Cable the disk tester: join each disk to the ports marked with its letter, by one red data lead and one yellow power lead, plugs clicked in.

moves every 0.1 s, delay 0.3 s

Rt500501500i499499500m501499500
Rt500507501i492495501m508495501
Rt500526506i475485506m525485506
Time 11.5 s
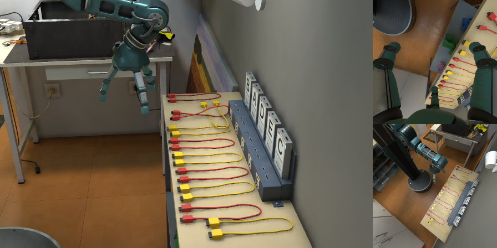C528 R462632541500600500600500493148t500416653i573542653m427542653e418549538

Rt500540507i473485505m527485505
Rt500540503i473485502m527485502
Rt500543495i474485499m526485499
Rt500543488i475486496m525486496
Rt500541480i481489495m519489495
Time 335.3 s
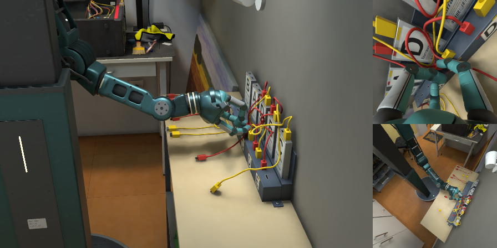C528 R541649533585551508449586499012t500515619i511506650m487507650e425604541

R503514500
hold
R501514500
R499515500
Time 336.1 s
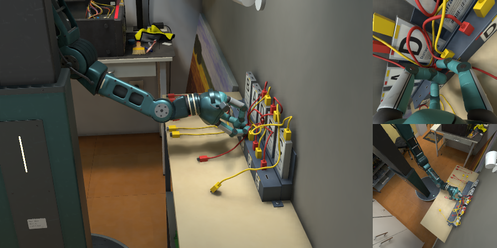C528 R541650533586550507450586497012t500515619i511506649m487508650e427603541

hold
hold
R501511500
R499511500
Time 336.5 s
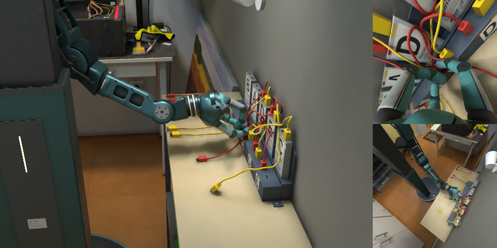C528 R541650533586551507449586497012t500515620i511506649m487507649e428603540

hold
hold
R502512501
R504512501
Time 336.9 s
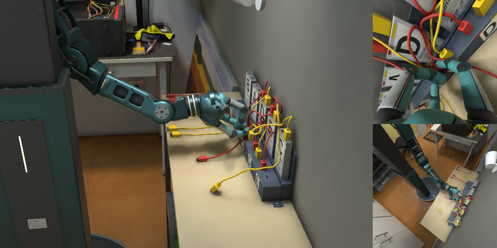C528 R541650533586551507449586497012t500515619i511506649m487507649e427603541

hold
hold
R502512501
R500511500
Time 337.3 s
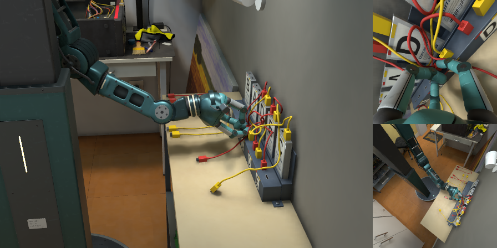C528 R541650533586551507450586497012t500515620i511506649m487507649e428603540

R500509500
R501506500
R501503500
R500501500
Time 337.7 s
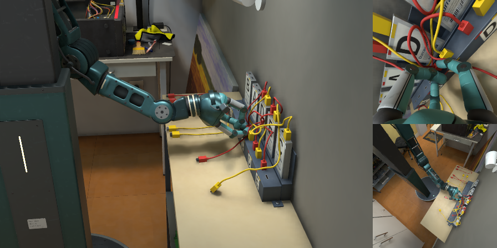C528 R541650533586551507449586497012t500515619i511506649m487507649e428603541

R500500500
hold
hold
hold
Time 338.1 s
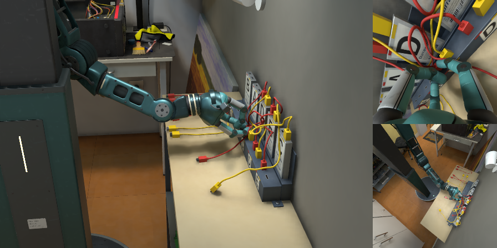C528 R541650533585552507448585497012t500515620i511506649m487507649e426604541

Ri497498497m504497496
Ri510506499m489507498
Ri511506498
Ri511506498m489506497
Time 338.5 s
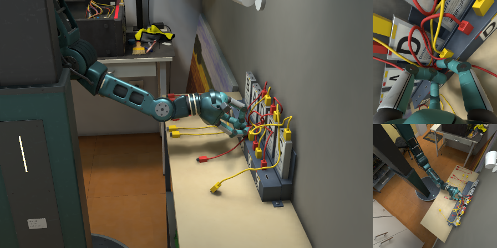C528 R541650533585552507448585497012t500515619i511507649m487507650e426604541

Ri512507501m497502501
Ri509505505m502499502
Ri502501505m504498502
Ri493496503m504498501
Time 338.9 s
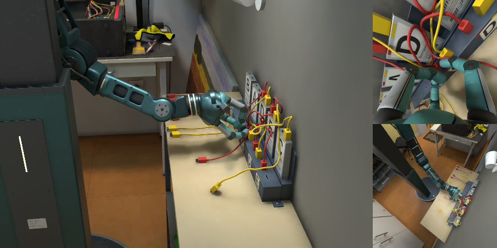C528 R541650533585552507448585497026t500515620i518511646m476514647e426604541

Ri489494502
Ri489494501
Ri492495501
Ri497498500
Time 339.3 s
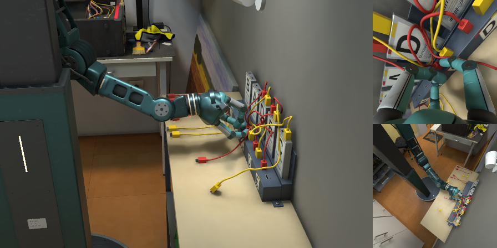C528 R540650533585552507448585497021t500515619i516509649m480512649e426604541

R501499502i503502498
R497498502i511506498
R489496501500499500500i511506498
R476495498499495500500i510506498
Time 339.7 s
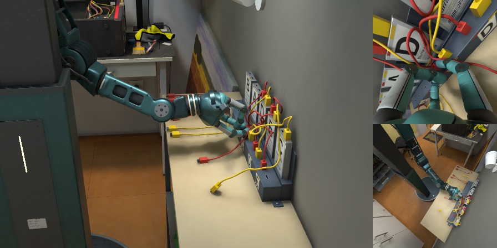C528 R540650532585552507448585498016t500515620i510506651m480511649e426604541

R464493497497491501500i501500501m501500502
R457492497495487503500i496498503
R455492498494486506500i494497503m501500502
R455492500492486510500i496497502
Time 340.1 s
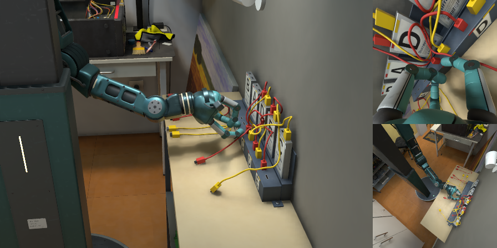C528 R534649533584553510448585494025t500515619i521512648m480511649e420606541

R456490501491488512500m500500501
R461482504490490514500
R469475506489492515500
R483473506489496516500
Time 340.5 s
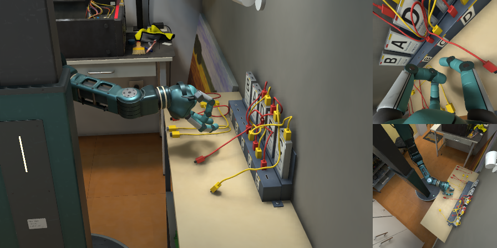C528 R515645533575563520442578475021t500515620i517510652m481511652e404609544

R497474506490499516500
R504480504491502514500
R505487503493503511500
R503494502497502507500
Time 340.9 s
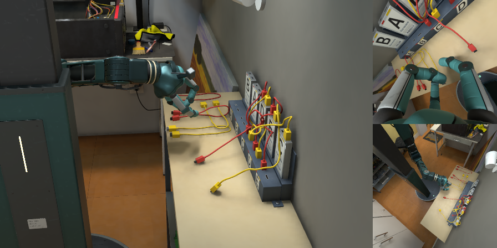C528 R503635535558580515430559459021t500515619i516509652m481511652e397610546

hold
hold
hold
hold
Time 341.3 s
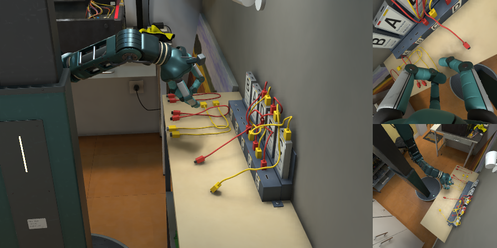C528 R505631536547588507422545457020t500515620i516509652m481511652e404609544

B491500500
B476500500
B461500500
B455500500
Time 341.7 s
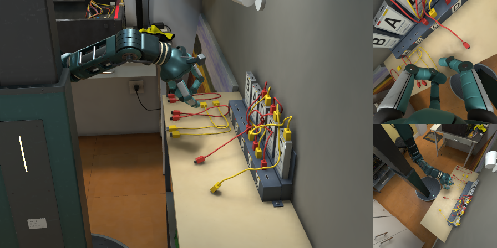C528 R505631536547588507422545457021t500515619i516509652m481511652e404609544

B457500500
B469500501
R500500504499500500500
hold
